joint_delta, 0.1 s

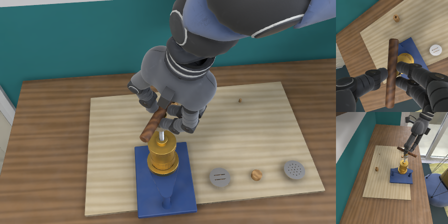R joints 138 27 -116 117 -64 17 -37, 735 -53 1089, 32 7 -94, -76 -58 -30, 12, tips 0 -18 176, 15 17 178, -15 17 178. Torso joints 548. Camera 424 88 1551, 53 -26 -81, -46 -89 -1

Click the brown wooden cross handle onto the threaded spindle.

R503497493503506498503488t500511496i500492497m500492497
